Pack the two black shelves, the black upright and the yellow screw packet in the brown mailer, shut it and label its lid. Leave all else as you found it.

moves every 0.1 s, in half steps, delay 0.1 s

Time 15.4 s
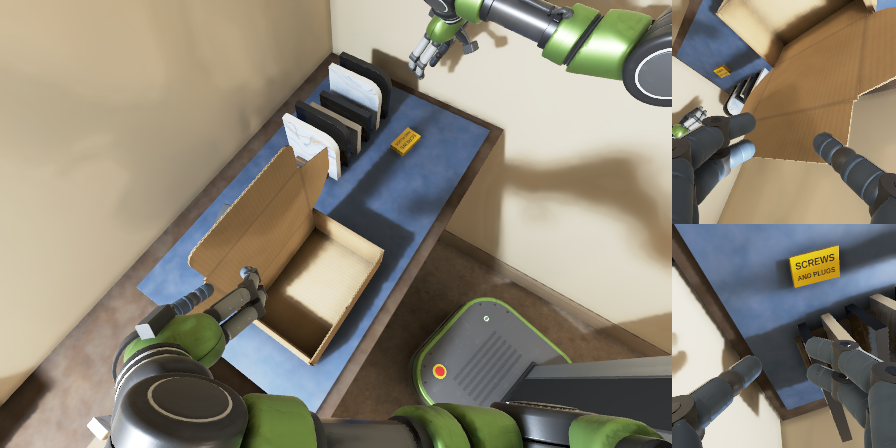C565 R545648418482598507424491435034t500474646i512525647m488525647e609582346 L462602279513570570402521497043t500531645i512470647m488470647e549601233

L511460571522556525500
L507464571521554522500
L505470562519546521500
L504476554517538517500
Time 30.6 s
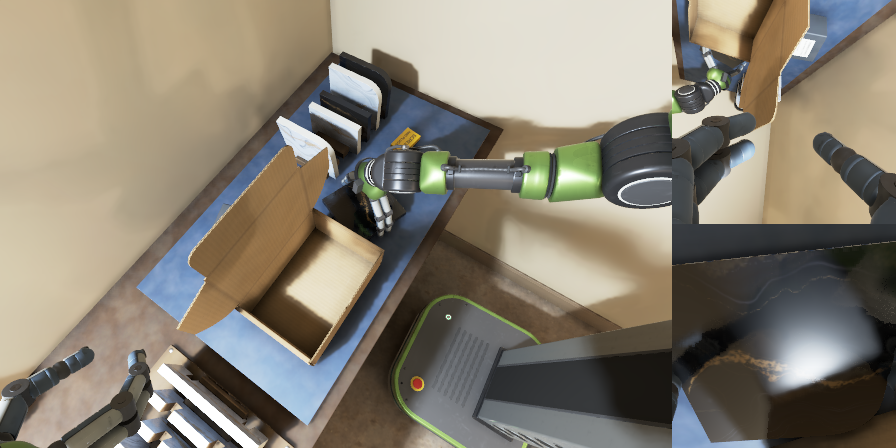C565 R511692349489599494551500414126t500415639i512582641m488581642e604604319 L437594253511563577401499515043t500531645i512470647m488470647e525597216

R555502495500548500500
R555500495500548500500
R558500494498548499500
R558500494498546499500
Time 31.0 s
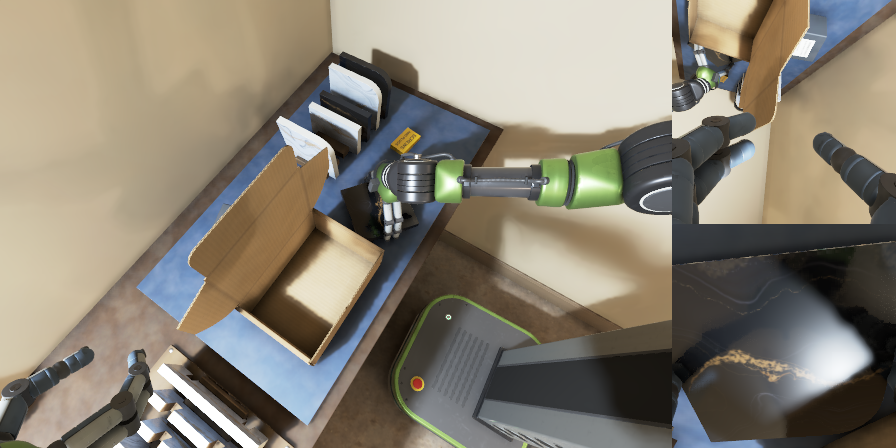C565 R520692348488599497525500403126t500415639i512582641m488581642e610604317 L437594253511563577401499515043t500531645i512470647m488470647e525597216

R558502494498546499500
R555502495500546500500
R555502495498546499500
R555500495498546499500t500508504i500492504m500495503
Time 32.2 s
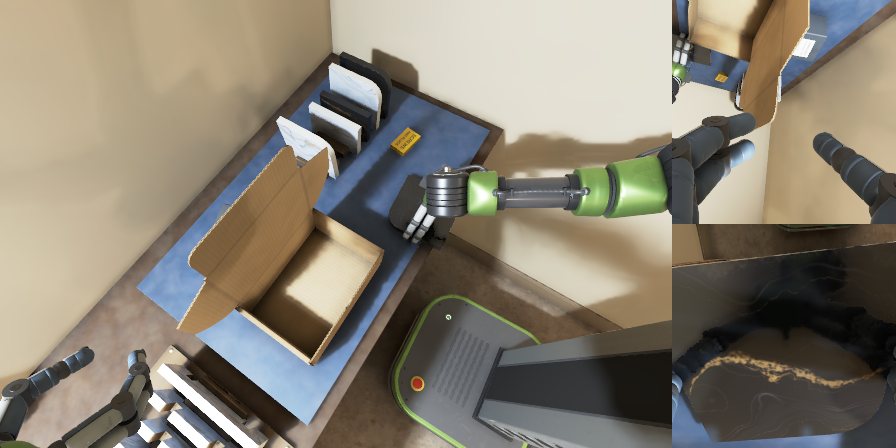C565 R547692345489599507448500415126t500416639i512582642m488582642e623605314 L437594253511563577401499515043t500531645i512470647m488470647e525597216

hold
hold
hold
R502500501500500500500
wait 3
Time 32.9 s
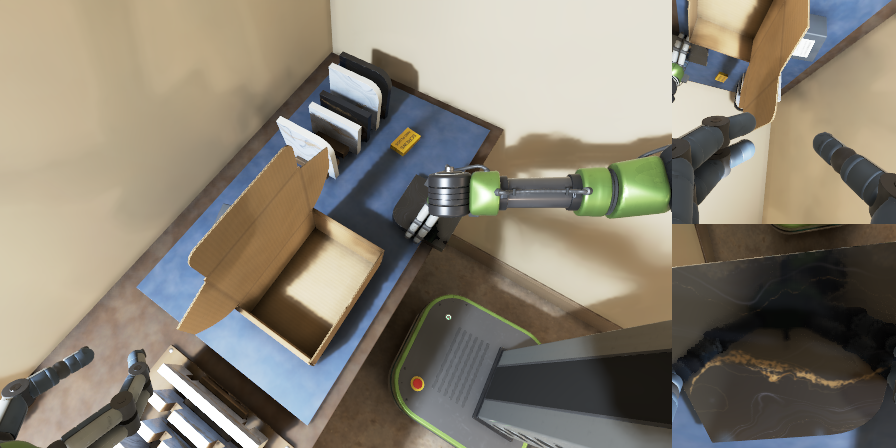C565 R548692345490599507445501417126t500415639i512582642m488582642e623605314 L437594253511563577401499515043t500531645i512470647m488470647e525597216

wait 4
Rt500506503m500495502
Rt500502502i500497502m500498501
Rt500499500i500501500m500501500
Rt500498499i500502499m500502499
Rt500497498i500503498m500503498
Rt500496497i500504497m500504497
R503498500t500492493i500509493m500510492
Rt500494495i500509494
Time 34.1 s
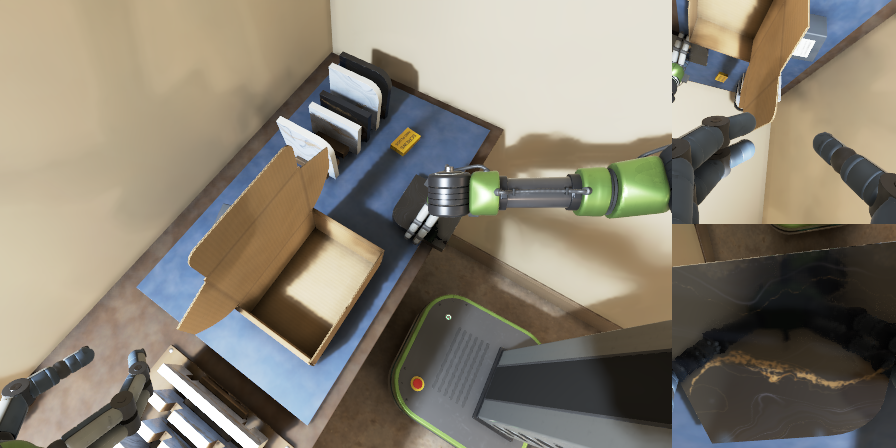C565 R548692345490599507445501417126t500410636i512587639m488587639e623605314 L437594253511563577401499515043t500531645i512470647m488470647e525597216

R503498500t500495496i500507495m500507495
hold
hold
R502498501
R503494500
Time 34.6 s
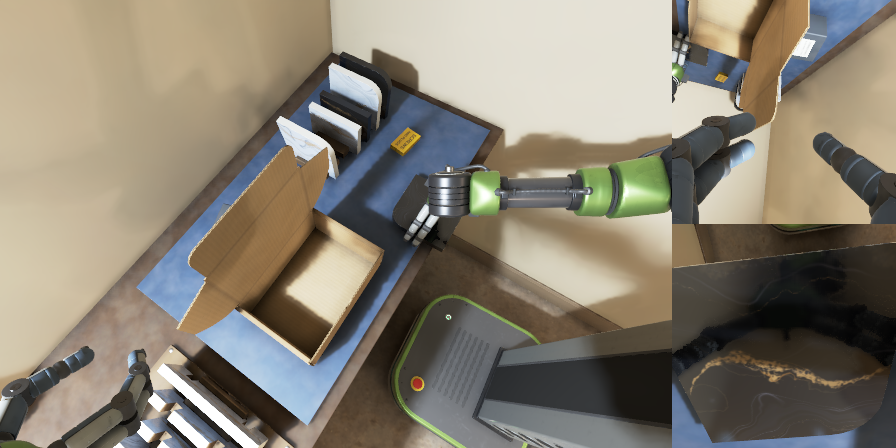C565 R548692345490599507445500417126t500405632i512594634m488594634e623605314 L437594253511563577401499515043t500531645i512470647m488470647e525597216

R503484500499500502500
R503472500
R503456500
R503444500
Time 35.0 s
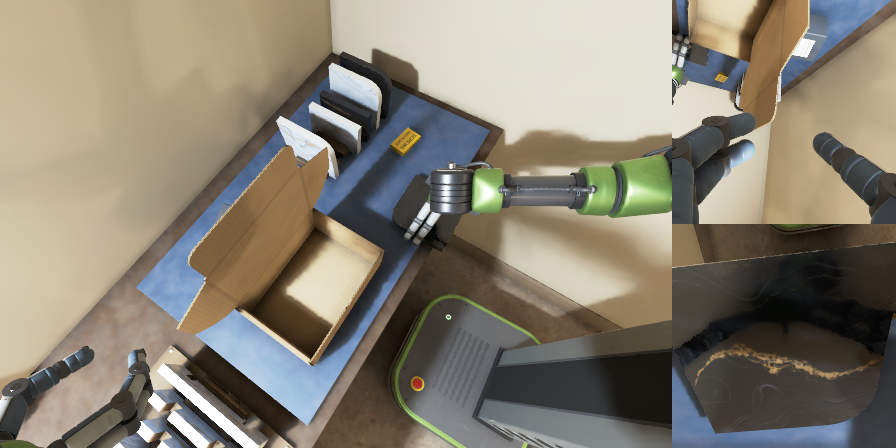C565 R548688345490599507445500417126t500405632i512594634m488594633e625605314 L437594253511563577401499515043t500531645i512470647m488470647e525597216

R502454501
R502474501
hold
hold
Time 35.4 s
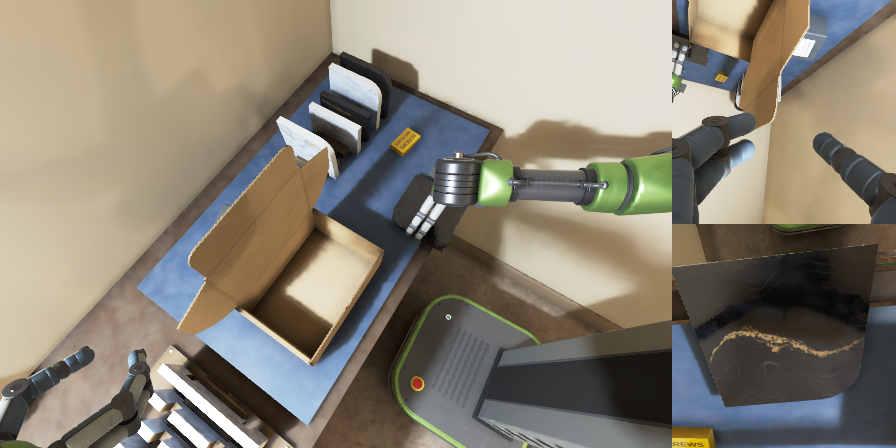C565 R548682345490599507445500417126t500405632i512594634m488594633e627604314 L437594253511563577401499515043t500531645i512470647m488470647e525597216

hold
R503498500
hold
Rt500501501i500498501m500498501
Rt500507506i500493506m500492506
Rt500514510i500486510m500485510
Rt500518511i500482511m500482511
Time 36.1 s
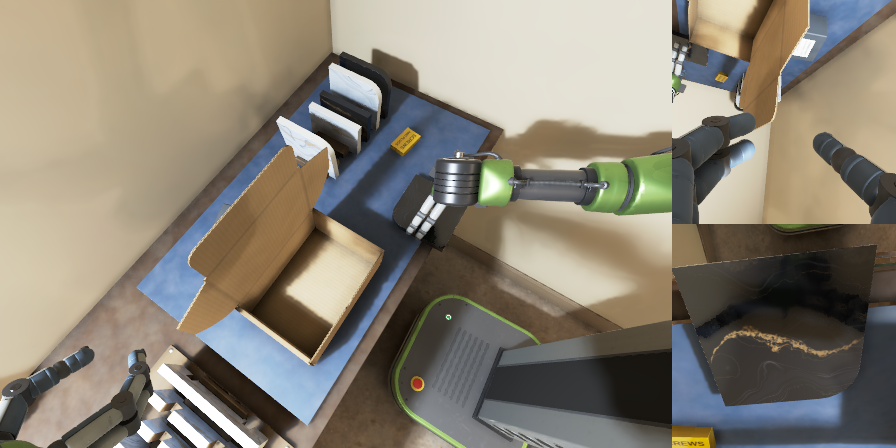C565 R548682345490599507445500417126t500411637i512589638m488588638e627604314 L437594253511563577401499515043t500531645i512470647m488470647e525597216

Rt500514509i500485509m500486509
Rt500508505i500491505
hold
Rm500498501
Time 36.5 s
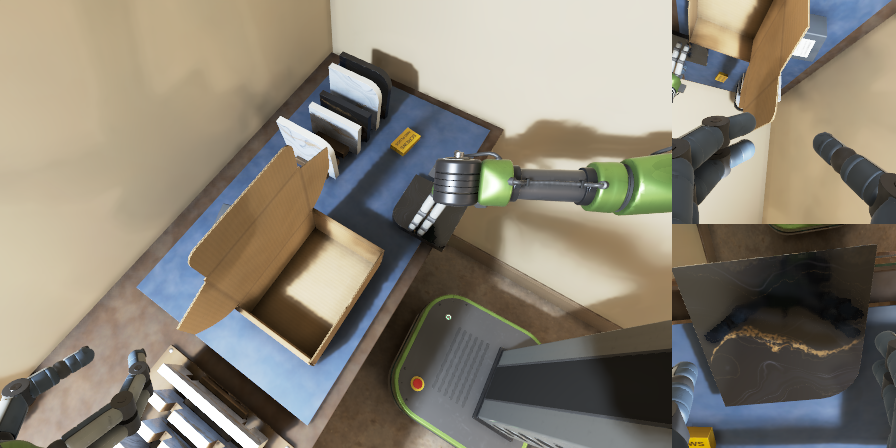C565 R548682345490599507445500417126t500424646i512574646m488575647e627604314 L437594253511563577401499515043t500531645i512470647m488470647e525597216

Rt500503500i500497500m500496500
R507496497499508504500t500511500i500489500m500488500
R513492495499518512500t500512500i500488500
R520488492499528519500t500511500i500489500m500489500
R524484490499532522500t500510499i500489499m500489499
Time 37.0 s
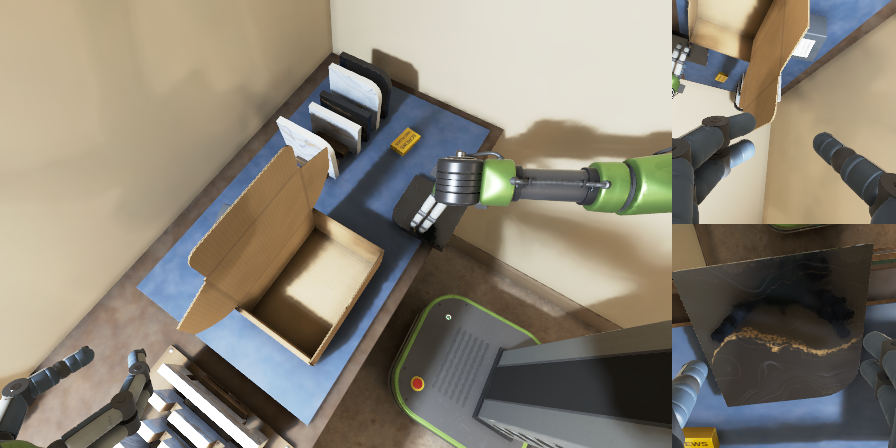C565 R549681345486599507440497420111t500435646i512563647m488563647e630604313 L437594253511563577401499515043t500531645i512470647m488470647e525597216

R526484487498534523500t500510500i500489500m500489500
R526484487497536525500t500510500i500489500m500489500
R526486487497536525500t500511500i500488500m500488500
R526486487497536525500t500511500i500488500m500488500
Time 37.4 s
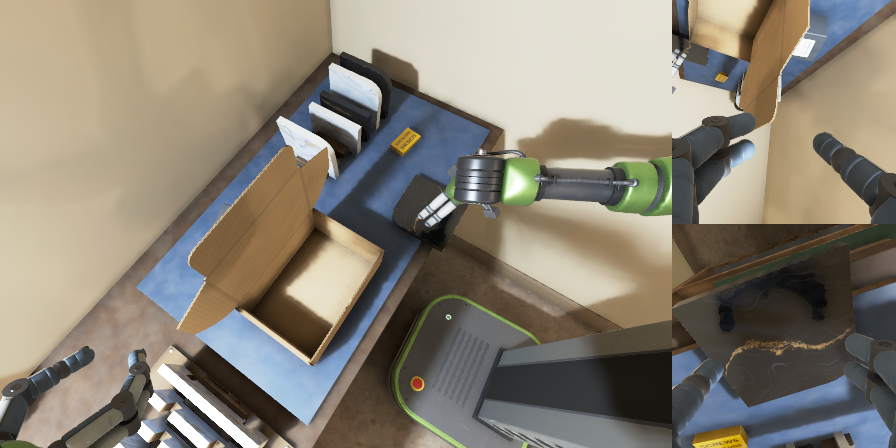C565 R553678343474596510426487434088t500446646i512551647m488551647e639603312 L437594253511563577401499515043t500531645i512470647m488470647e525597216

R525488486496536527500t500511500i500488500m500488500
R524492487496536527500t500511500i500488500m500488500
R525494488496536527500t500511500i500488500m500488500
R525496488497536525500t500512500i500489500m500489500
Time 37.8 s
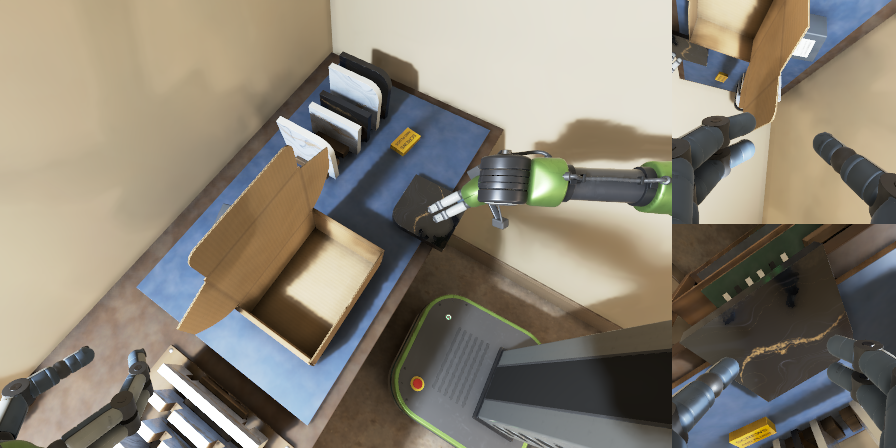C565 R557677340462591516416473452061t500459646i512537647m488537647e647600311 L437594253511563577401499515043t500531645i512470647m488470647e525597216

R525496488496536527500t500506500i500495500m500495500
R524498487498534528500t500506500i500496500m500496500
R524500487498534528500t500506498i500495499m500495499
R522502489496534527500t500502500i500498500m500498500
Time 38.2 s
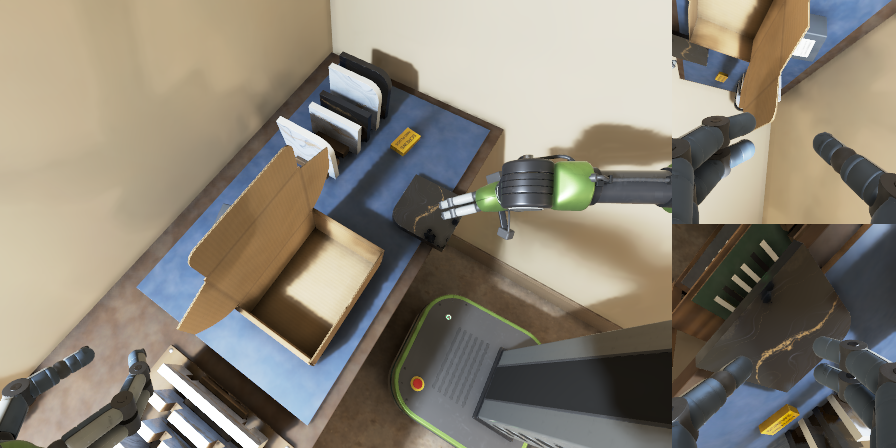C565 R560676339454586522413461469045t500468646i512530647m488530647e653598311 L437594253511563577401499515043t500531645i512470647m488470647e525597216

R521504491496536527500t500501500
R521506491496536527500
R522508489496534527500
R520510489495534528500
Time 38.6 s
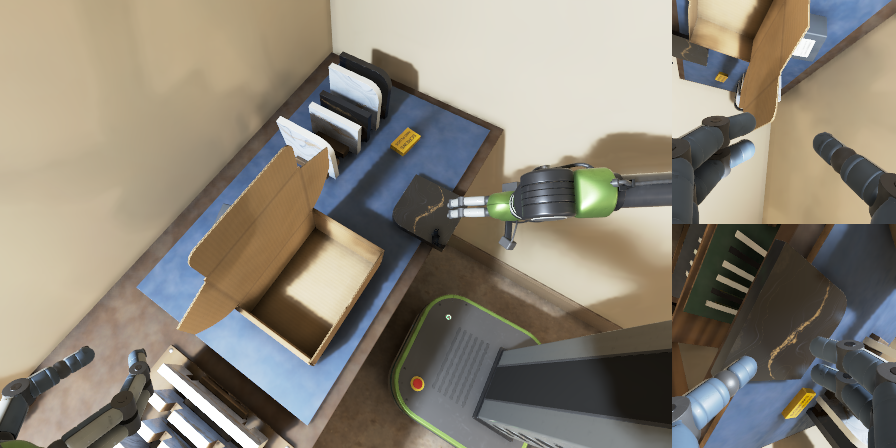C565 R563676337446578532416447489040t500470646i512528647m488528647e660595313 L437594253511563577401499515043t500531645i512470647m488470647e525597216

R520510489495534528500
R519510491495534528500
R520510492495534528500
R520512492495534528500
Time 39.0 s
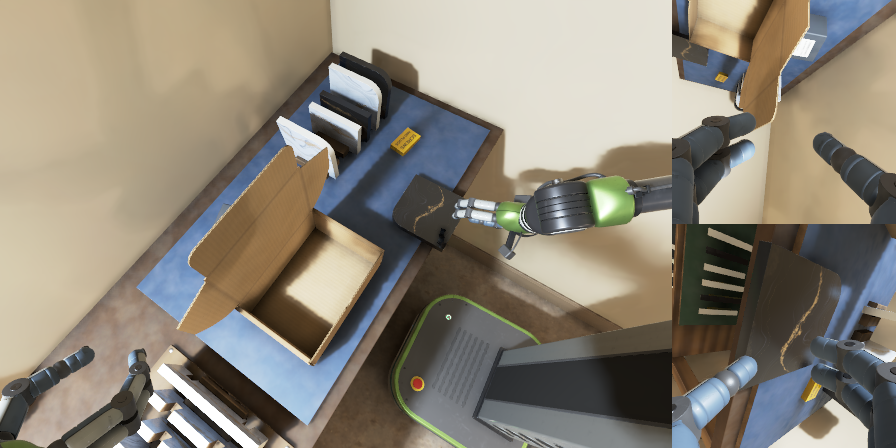C565 R566678335441568543427432509040t500470646i512528647m488528647e665592319 L437594253511563577401499515043t500531645i512470647m488470647e525597216

R519512491495534528500
R519512491496534527500
R515528493496530524500
R510548497495526521500
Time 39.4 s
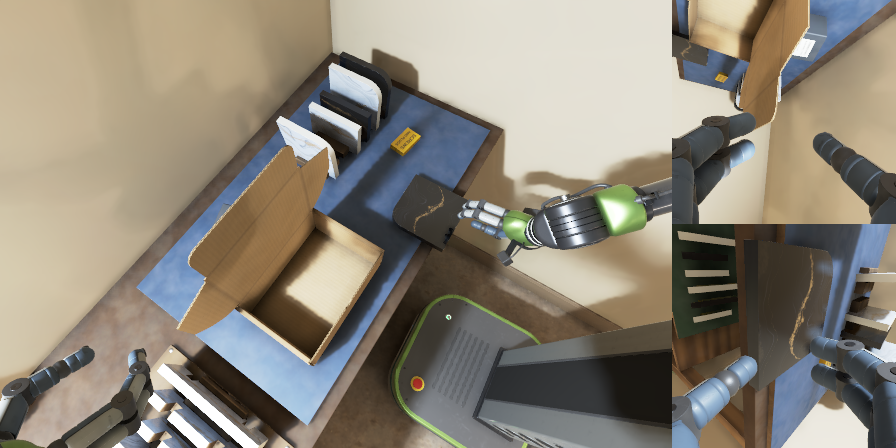C565 R569680334440561552441423523040t500470646i512528647m488528647e666591326 L437594254511563577401499515043t500531645i512470647m488470647e525597216

R504562501495518514500
R500560503
R499542502
R500522500
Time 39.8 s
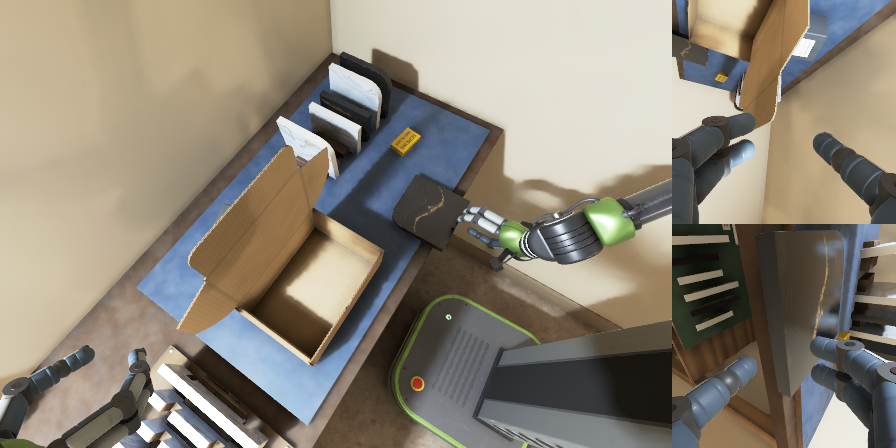C565 R570690335442556558452418531040t500470646i512528647m488528647e660594328 L437594254511563577401499515043t500531645i512470647m488470647e525597216

hold
hold
hold
R485498511
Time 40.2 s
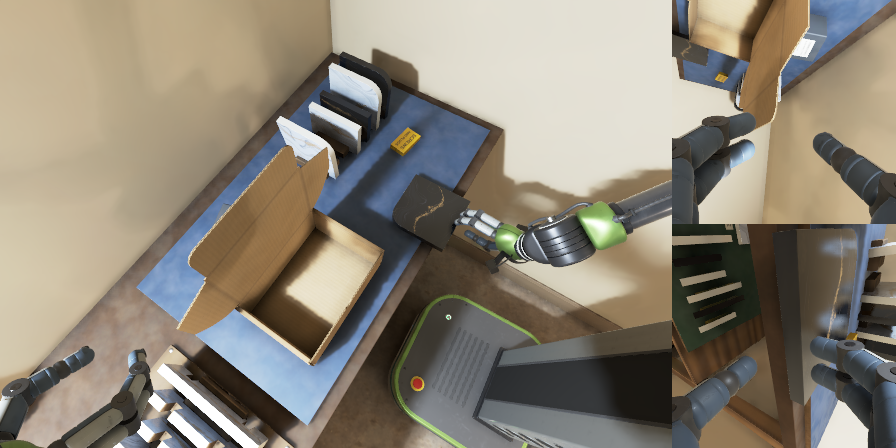C565 R569692334442557558452418531040t500470646i512528647m488528647e660594328 L437594253511563577401499515043t500531645i512470647m488470647e525597216

R468498521
R458498529
R459498527
R469496520
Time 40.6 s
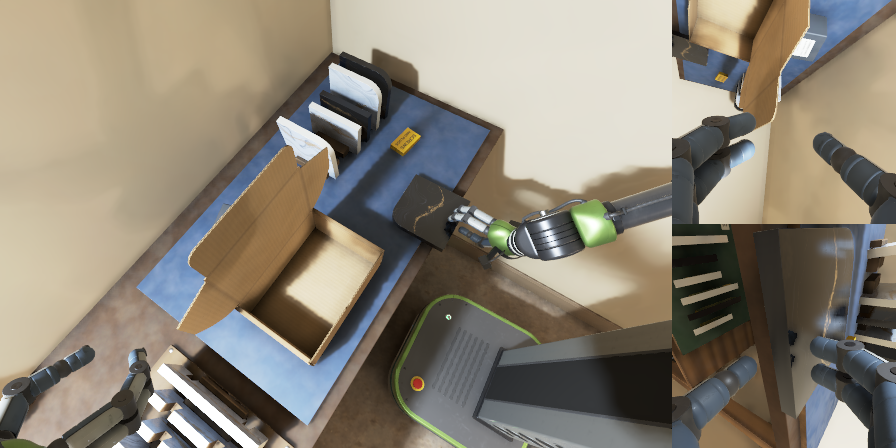C565 R565692337442557558452418531040t500470646i512528647m488528647e659596321 L437594254511563577401499515043t500531645i512470647m488470647e525597216

R482496512
hold
hold
R502498501
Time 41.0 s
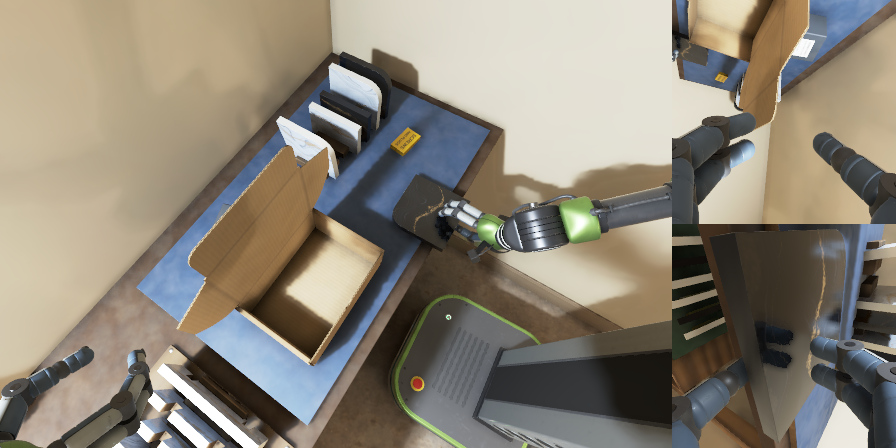C565 R561691340442557558452418531040t500470646i512528647m488528647e656597317 L437594253511563577401499515043t500531645i512470647m488470647e525597216

hold
hold
R504490498t500505500i500496500m500496500
R504478498i500495500m500495500
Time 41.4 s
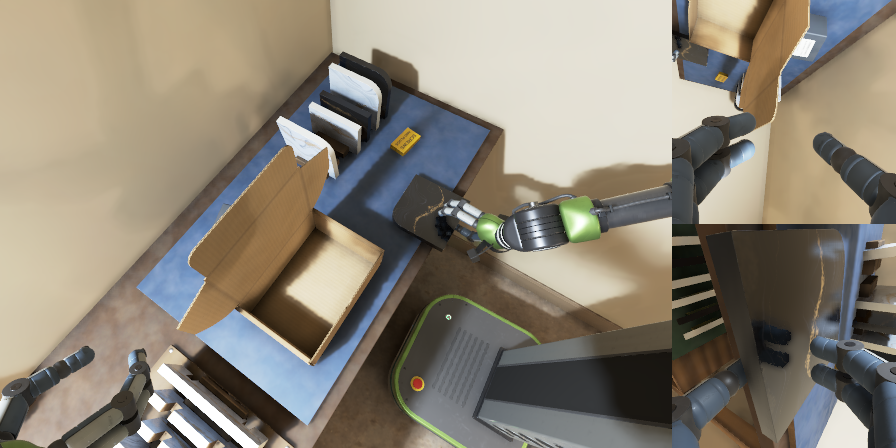C565 R561691340442557558452418531040t500471646i512528647m488528647e656597317 L437594253511563577401499515043t500531645i512470647m488470647e525597216

R504464498t500501500i500495500m500495500
R503454500i500495500m500495500
R499446502i500495500m500495500
R497442505i500495500m500495500
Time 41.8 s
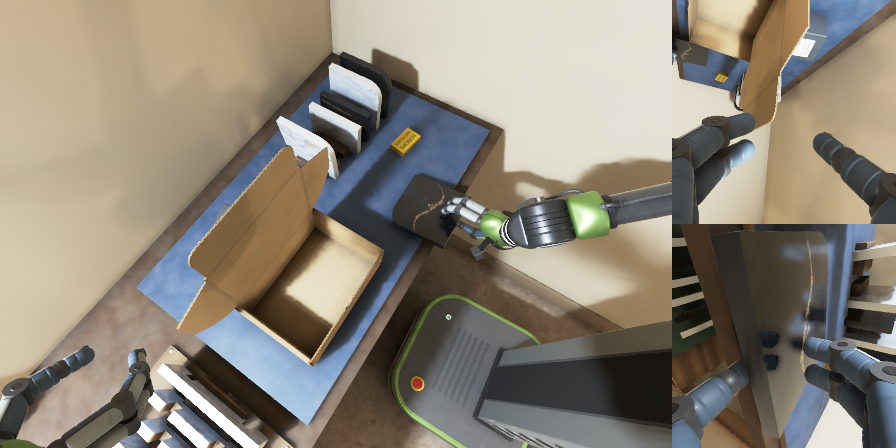C565 R561684340442557558452418531033t500471646i512522647m488521647e660595317 L437594254511563577401499515043t500531645i512470647m488470647e525597216

R490444508i500495500m500495500
R489450509i500495500m500495500
R489460509i500495500m500495500
R493472507i500495500m500495500
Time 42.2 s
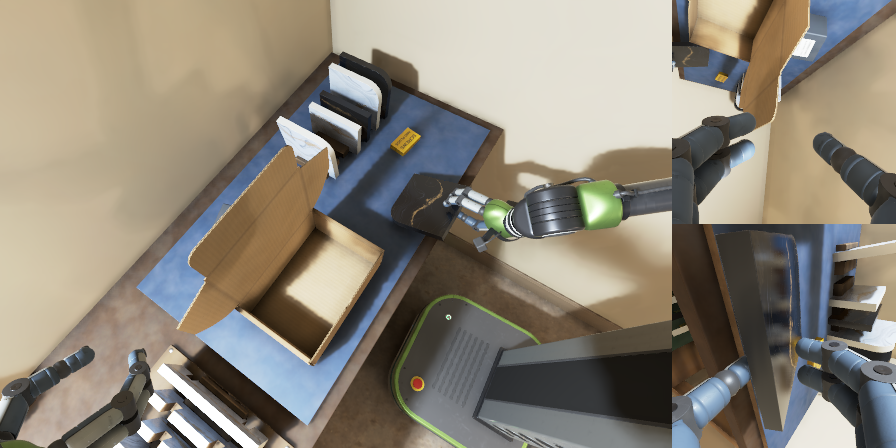C565 R559676341442557558452418531029t500471646i512517647m488517647e662594316 L437594253511563577401499515043t500531645i512470647m488470647e525597216

R495484504i500495500m500495500
R499492502i500495500m500495500
Ri500495500m500495500
Ri500495500m500495500
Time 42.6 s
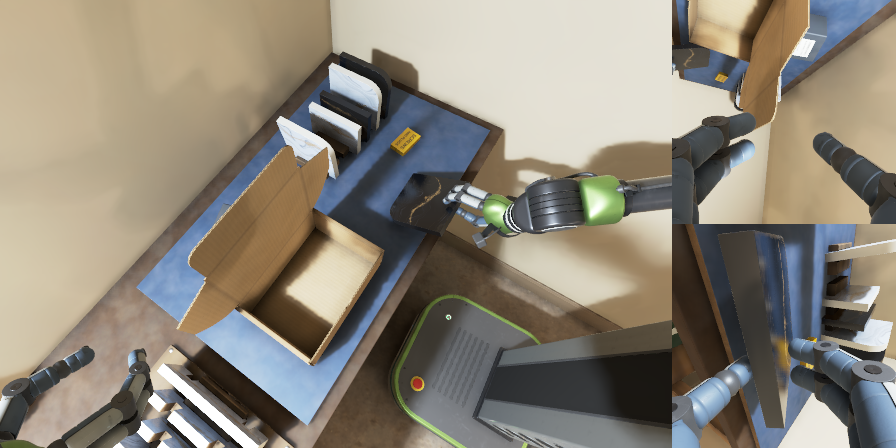C565 R558673342442557558452418531023t500471646i512511647m488510647e662594315 L437594254511563577401499515043t500531645i512470647m488470647e525597216

Ri500495500m500494500
Ri500499500m500499500
Rt500510497i500494497m500494497
Rt500522492i500487492m500487492
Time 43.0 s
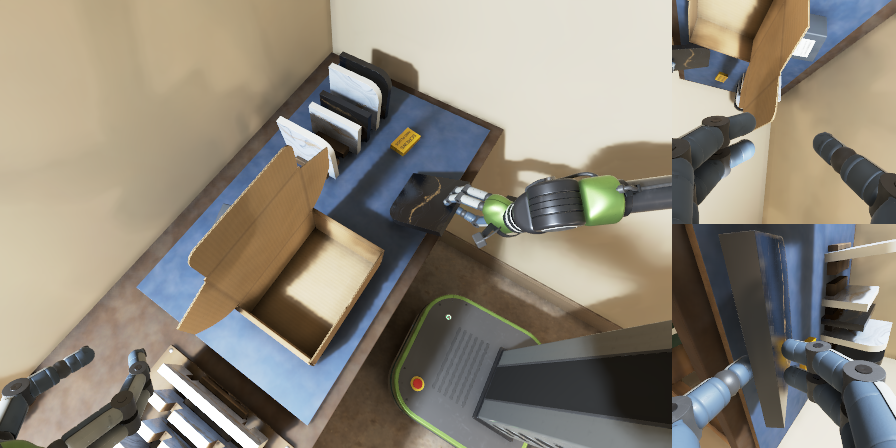C565 R558673342442557558452418531018t500472646i512507646m488506646e662594315 L437594254511563577401499515043t500531645i512470647m488470647e525597216

Rt500533485i500479487m500479487
Rt500531485i500478487m500479487
Rm500478488
Rt500530486i500478488
hold
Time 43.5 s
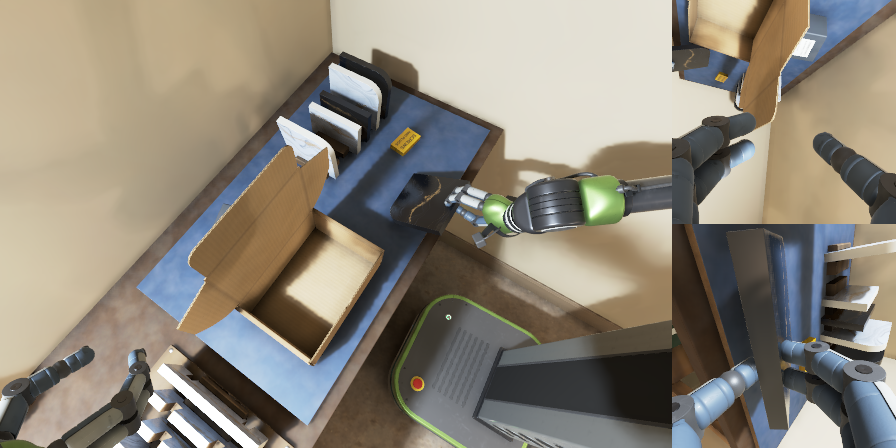C565 R558673342442556558452418531011t500477644i512505645m488504645e662594315 L437594253511563577401499515043t500531645i512470647m488470647e525597216

R502498501
R494488505494500491500
R485476511489500480500
R473462518482500470500
R466452520478500465500
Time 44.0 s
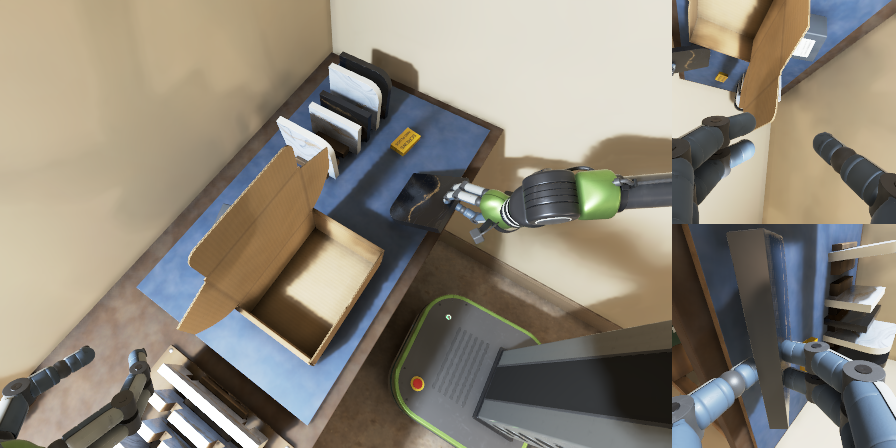C565 R556670344447565555445425535011t500477644i512505645m488504645e658596312 L437594254511563577401499515043t500531645i512470647m488470647e525597216

R462432522478496465500
R461418521480488469500
R462424515489476478500
R465440507495466489500t500527488i500475485m500475485
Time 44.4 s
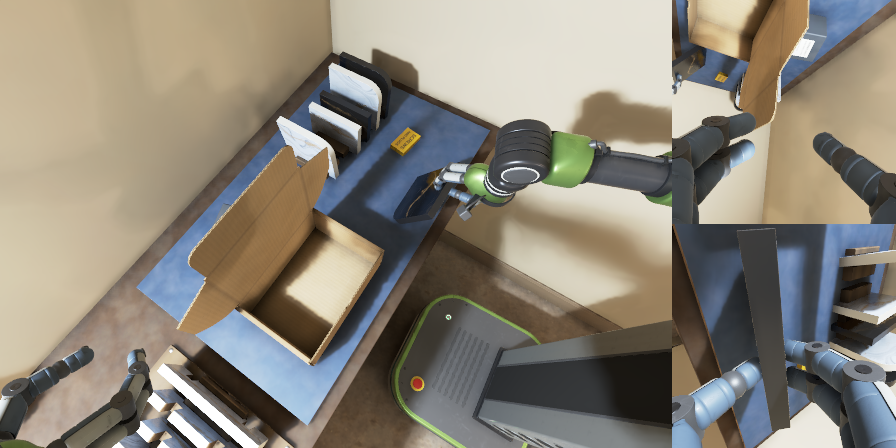C565 R549658347458579544429441539010t500479643i512506646m488506646e644601309 L437594254511563577401499515043t500531645i512470647m488470647e525597216

R469456503501458496500
R470462498502456501500
R470466498502454501500
R468466500502454501500
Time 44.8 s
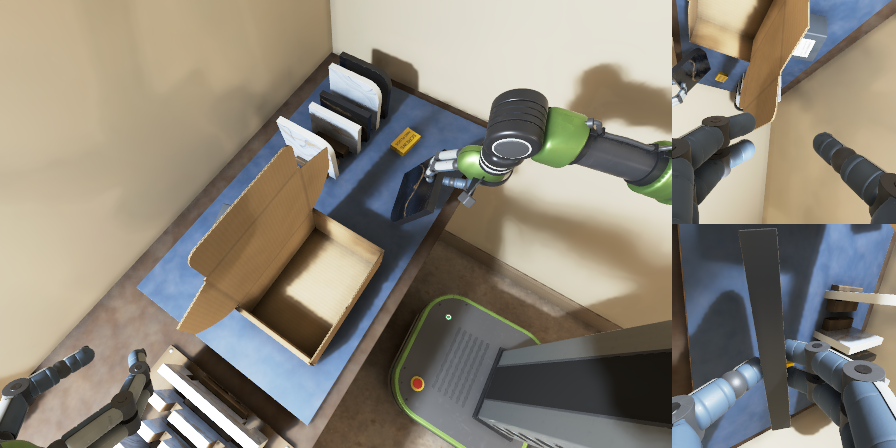C565 R543652347450580533421442522010t500478643i512506646m488506646e641602309 L437594253511563577401499515043t500531645i512470647m488470647e525597216

R467466501502454501500
R466466500502454501500
R467468499502454501500
R467468499504454501500t500526489i500474484m500474484
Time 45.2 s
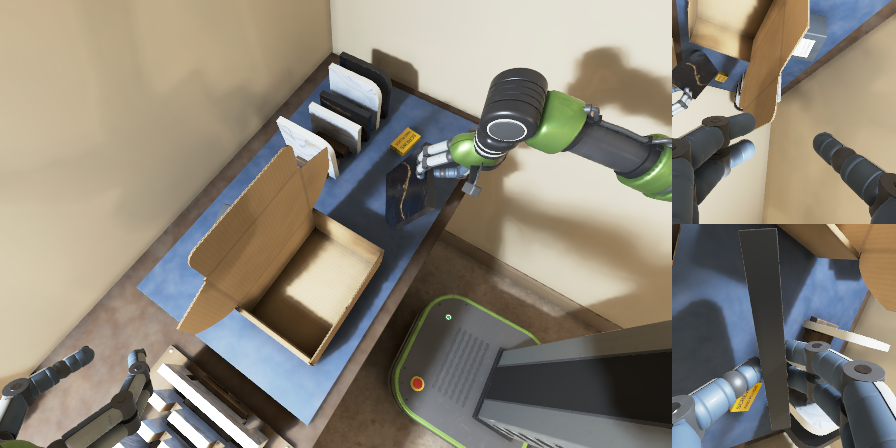C565 R536646346442580517419442496010t500478643i512506646m488506646e636603310 L437594254511563577401499515043t500531645i512470647m488470647e525597216

R467468499504454501500
R467468499502454501500
R464468499502454501500
R464470499502454501500
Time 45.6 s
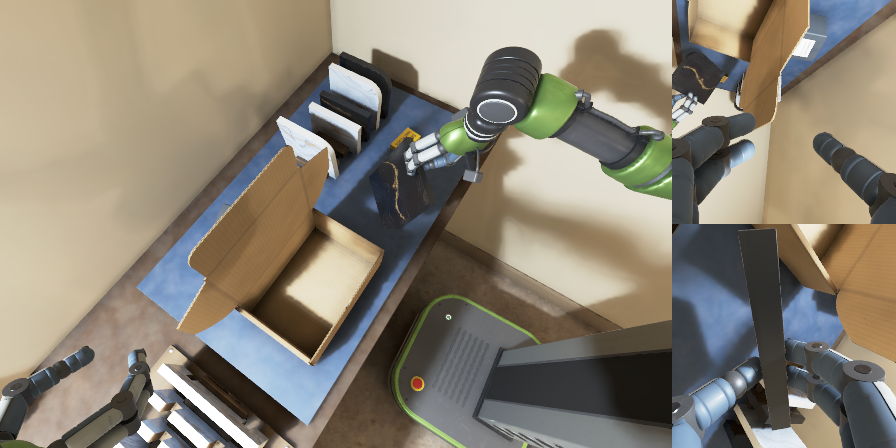C565 R531642346440580503422442475010t500478643i512506646m488506646e631604311 L437594253511563577401499515043t500531645i512470647m488470647e525597216

R463472496503454502500
R462472495500454503500
R460474494502454501500
R456476493500454500500
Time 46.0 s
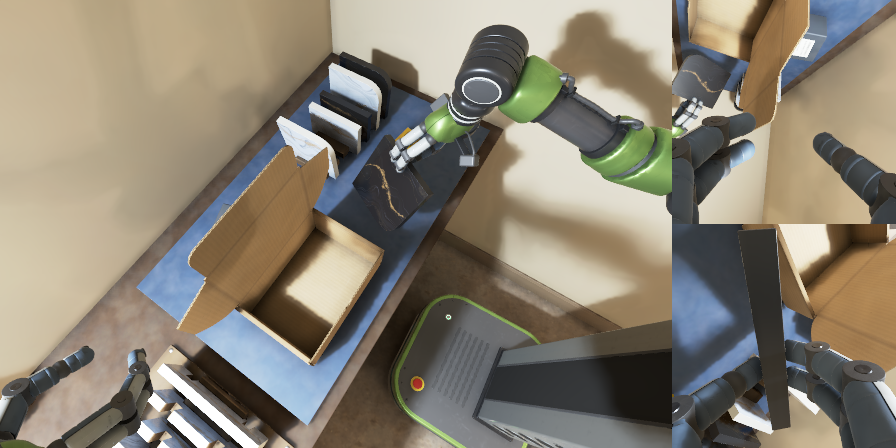C565 R523637345441579487432442454010t500478643i512506646m488506646e624605313 L437594253511563577401499515043t500531645i512470647m488470647e525597216

R451478490502454497500m500474483
R443480484502456494500
R435480471501460491500
R427484454500464490500
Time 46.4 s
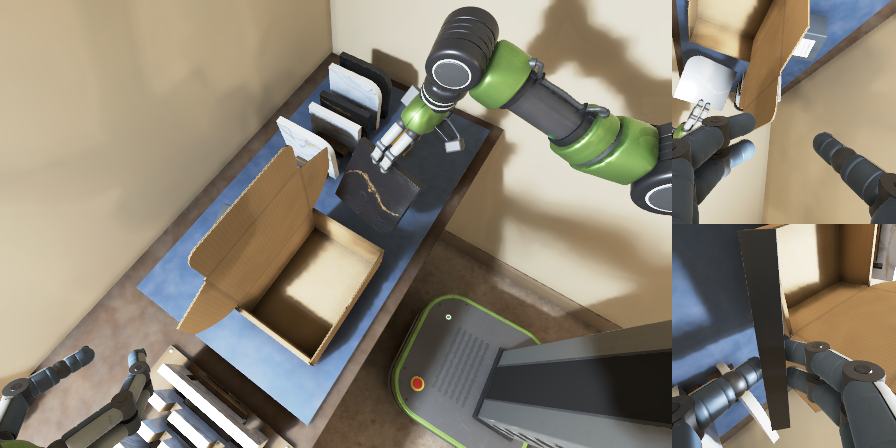C565 R514634342448581473446445437010t500478643i512506646m488505646e613605317 L437594254511563577401499515043t500531645i512470647m488470647e525597216

R425498430500476493500
R424514413
R429532403499496502500
R431546403
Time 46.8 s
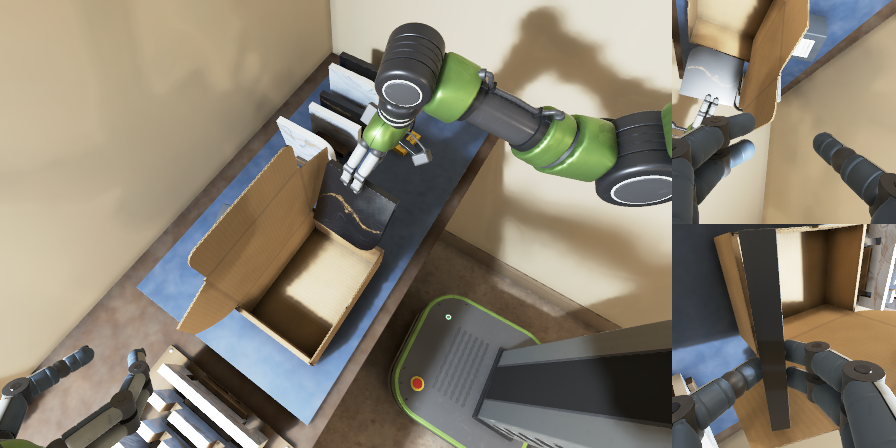C565 R499636328456583467453447430010t500478643i512506646m488505646e598602319 L437594253511563577401499515043t500531645i512470647m488470647e525597216

R433554404496500502500t500526490i500474483m500473482
R432558408
R432558408496500502500
R434558412
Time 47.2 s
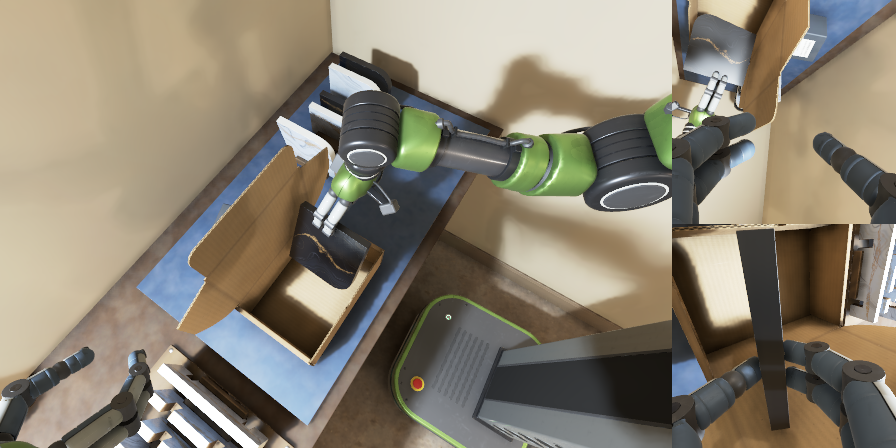C565 R487646311456583465453446430010t500477643i512505646m488505646e589600316 L437594253511563577401499515043t500531645i512470647m488470647e525597216

R442552420496502502500
R452544432498502503500
R465534449
R475526463498500503500
